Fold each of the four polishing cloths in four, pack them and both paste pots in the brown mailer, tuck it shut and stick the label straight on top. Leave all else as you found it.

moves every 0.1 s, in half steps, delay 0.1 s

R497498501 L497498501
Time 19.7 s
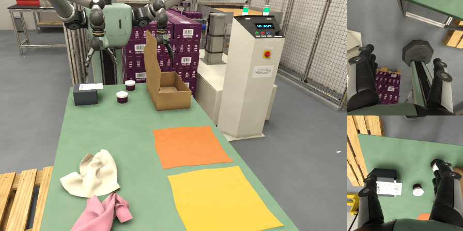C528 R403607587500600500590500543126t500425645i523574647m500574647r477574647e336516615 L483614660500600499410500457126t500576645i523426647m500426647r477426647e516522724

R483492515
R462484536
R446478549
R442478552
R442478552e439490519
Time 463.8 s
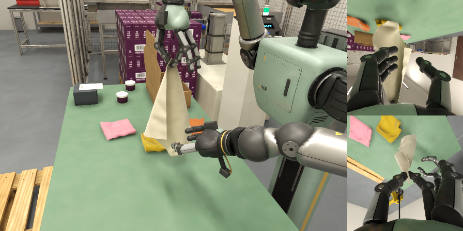C528 R498550425497600495589500455000t500497644i523578645m500509649r477578645e552493487 L511601398441545567425500434039t500532645i523476647m500476646r477476647e622565314

L498502506502502501500t500499500i500501500m500501500r500501500
L496500505t500496500r500499500
L494500509501500503500t500497501
L492502514503502503500t500499500r500499500
L491504516503502503500t500491498i500504499m500505499r500505499
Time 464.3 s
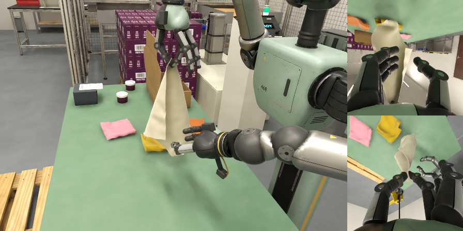C528 R498550425497600495589500455000t500497644i523578645m500509649r477578645e552493487 L509601399441543568424500435032t500528645i523478646m500478646r477477646e620565314

L490504515503502503500t500499500i500499500m500499500r500500501
L490504515503502503500t500497500i500501500m500501500r500501500
L490504515505502504500t500501501i500497501m500497501r500498501
L489504517505502504500
L489504517503502503500
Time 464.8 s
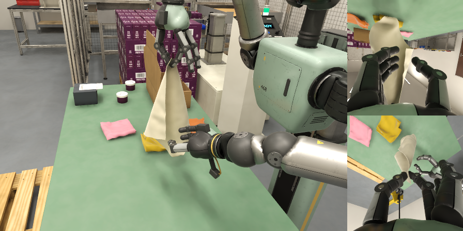C528 R498550425497600495589500455000t500497644i523578645m500509649r477578645e552493487 L506603403441539571423500436028t500524644i523478646m500478646r477478647e616566315

L490506515503502503500r500499500e481500503
L491506516504502501500e480498501
L491504516503502503500
L490502515503502503500
L490504515503502503500
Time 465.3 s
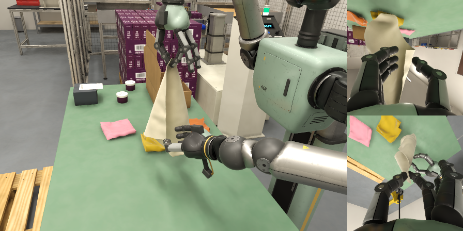C528 R498550425497600495589500455000t500497644i523578645m500509649r477578645e552493487 L503605407442535574422500438030t500525645i523477647m500477647r477477647e611567315

L490504515503502503500
L490504513504502501500
L493502512504502501500
hold
L500500504
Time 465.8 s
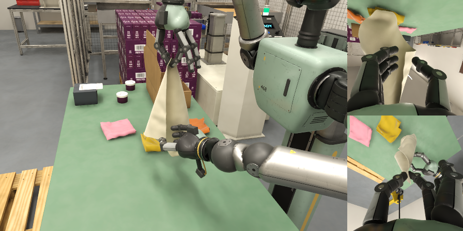C528 R498550425497600495589500455000t500497644i523578645m500509649r477578645e552493487 L500606410443531576420501440030t500525645i523477647m500477647r477477647e606568316

hold
hold
hold
hold
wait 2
L500498506499500502500
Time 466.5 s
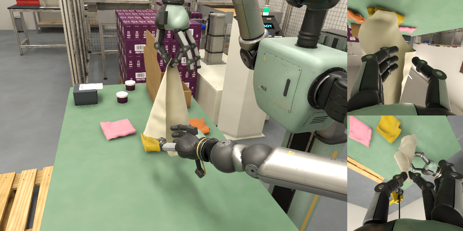C528 R498550425497600495589500455000t500497644i523578645m500509649r477578645e552493487 L500606410443531576420501440030t500525645i523477647m500477647r477477647e606568316

L497498512501498503500
L493498517503494503500
L491498518505492504500
L491498518505492504500
L491498516505492504500
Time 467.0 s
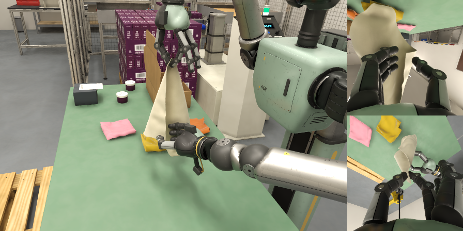C528 R498550426497600495589500455000t500497644i523578645m500509649r477578645e552493487 L497606413438527574423500436030t500525645i523477647m500477647r477477647e603570316

L490498513505492504500
L487498510505492504500
L486498509505492504500
L486498507503492503500
L485498505502492505500
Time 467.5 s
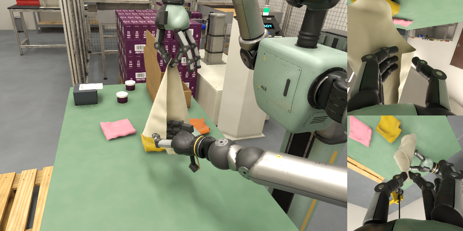C528 R498550425497600495589500455000t500497644i523578645m500509649r477578645e552493487 L494606416433522571428501431030t500525645i523477647m500477647r477477647e601572317

L482498501502492505500
L479498498503490503500
L478500496503492503500
L482498497501494503500
L488498497
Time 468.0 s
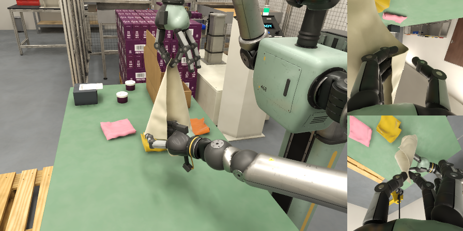C528 R498550425497600495589500455000t500497644i523578645m500509649r477578645e552493487 L488606414427518566433500425030t500525645i523477647m500477647r477477647e597575318

L496498500500498500500
hold
hold
hold
hold
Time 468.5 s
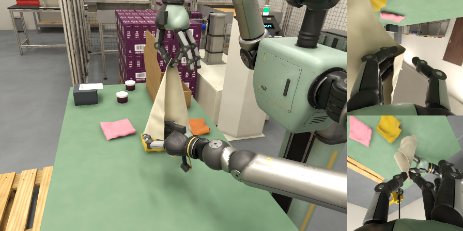C528 R498550425497600495589500455000t500497644i523578645m500509649r477578645e552493487 L487606414426518565434500425030t500525645i523477647m500477647r477477647e597575318

hold
hold
hold
hold
hold
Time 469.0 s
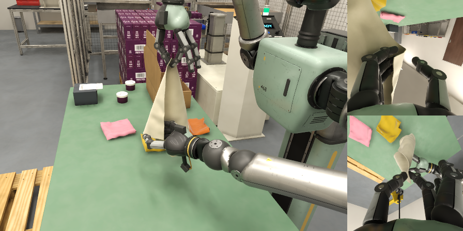C528 R498550425497600495589500455000t500497644i523578645m500509649r477578645e552493487 L487606414426518565434500425030t500525645i523477647m500477647r477477647e597575318

hold
hold
hold
hold
hold
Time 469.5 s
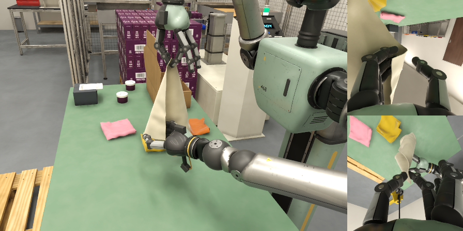C528 R498550425497600495589500455000t500497644i523578645m500509649r477578645e552493487 L487606414426518565434500425030t500525645i523477647m500477647r477477647e597575318

hold
hold
hold
hold
hold
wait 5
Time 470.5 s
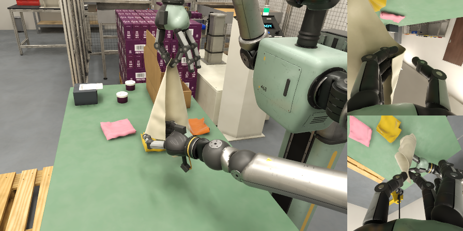C528 R498550425497600495589500455000t500497644i523578645m500509649r477578645e552493487 L487606414426518565434500425030t500525645i523477647m500477647r477477647e597575318

hold
hold
hold
hold
hold
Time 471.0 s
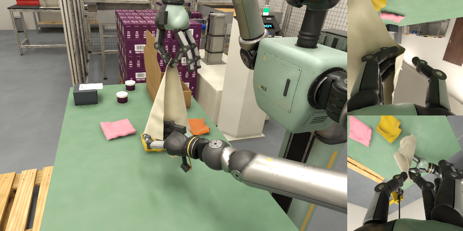C528 R498550425497600495589500455000t500497644i523578645m500509649r477578645e552493487 L487606414426518565434500425030t500525645i523477647m500477647r477477647e597575318

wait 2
Lt500497500i500504500m500504500r500504500
Lt500495500i500506500m500505500r500506500
Lm500506500
Lt500495500i500506500m500506500r500506500
Lt500495500i500506500m500506500r500506500
Lt500495500i500506500m500506500r500506500
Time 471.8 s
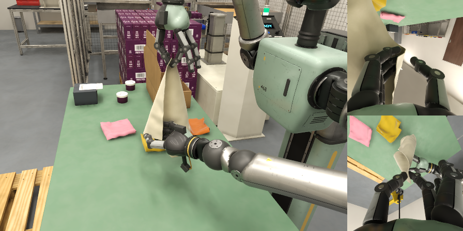C528 R498550425497600495589500455000t500497644i523578645m500509649r477578645e552493487 L487606414426518565434500425019t500520645i523483647m500483647r477483647e597575318

Lt500495500i500506499m500506499r500506499
Lt500495500i500506499m500506499r500506499
Lt500495500i500506500m500505500r500506500
Lt500495500i500505500m500504500r500505500
Lt500495500i500505500m500504500r500505500
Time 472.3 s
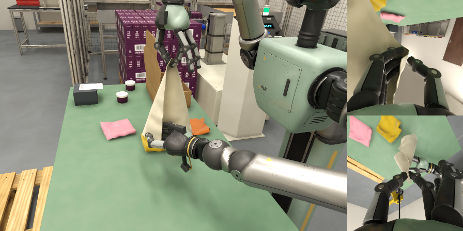C528 R498550425497600495589500455000t500497644i523578645m500509649r477578645e552493487 L487606414426518565434500425004t500513645i523491646m500491646r477491646e597575318

Lt500495500i500505500m500505500r500505500
Lt500495500i500505500m500505500r500505500
Lt500494500i500505500m500506500r500505500
Lt500495499m500507499
Lt500488494i500505497m500509496r500506497
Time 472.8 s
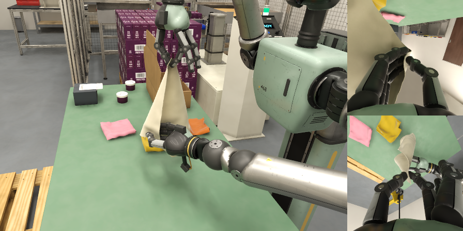C528 R498550425497600495589500455000t500497644i523578645m500509649r477578645e552493487 L487606414426518565434500425000t500510646i523498647m500493648r477498647e597575318

Lt500477487i500511494m500515492r500511494
Lt500469481i500514493m500520490r500515492
Lm500521490
L503500503i500506497r500510495
L505500504
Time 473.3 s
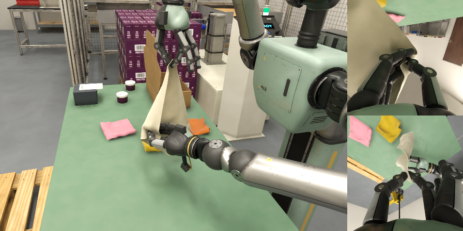C528 R498550425497600495589500455000t500497644i523578645m500509649r477578645e552493487 L487606414426517565434500425000t500503644i523513640m500490649r477506644e597575318

Lt500477484
L502500505t500478485
L502500505
L502500505
L503500503
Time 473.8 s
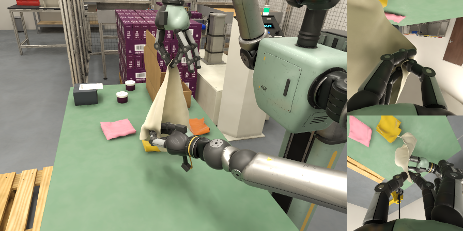C528 R498550425497600495589500455000t500497644i523578645m500509649r477578645e552493487 L487606415426518565434500425000t500501643i523514639m500489650r477506644e597575318

hold
L503498503
hold
hold
hold
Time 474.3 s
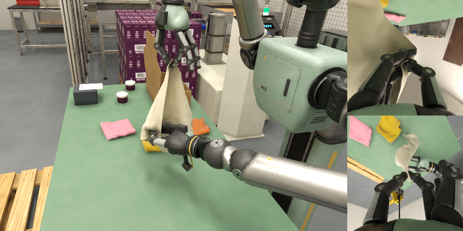C528 R498550425497600495589500455000t500497644i523578645m500509649r477578645e552493487 L488606415426518565434500425000t500501643i523514639m500489650r477506644e597575318

hold
hold
L501500503
hold
hold
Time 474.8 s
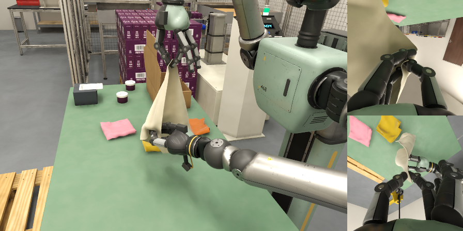C528 R498550425497600495589500455000t500497644i523578645m500509649r477578645e552493487 L488606415426518565434500425000t500501643i523514639m500489650r477506644e597575318

hold
hold
hold
hold
hold
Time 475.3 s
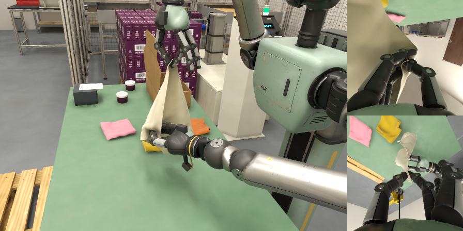C528 R498550425497600495589500455000t500497644i523578645m500509649r477578645e552493487 L488606415426518565434500425000t500501643i523514639m500489650r477506644e597575318

hold
hold
hold
hold
hold
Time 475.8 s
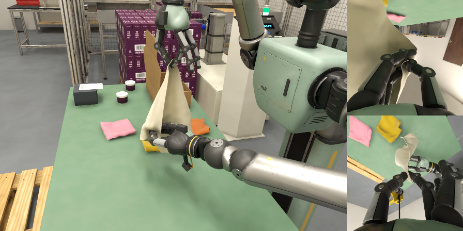C528 R498550425497600495589500455000t500497644i523578645m500509649r477578645e552493487 L488606415426518565434500425000t500501643i523514639m500489650r477506644e597575318

hold
hold
hold
hold
hold
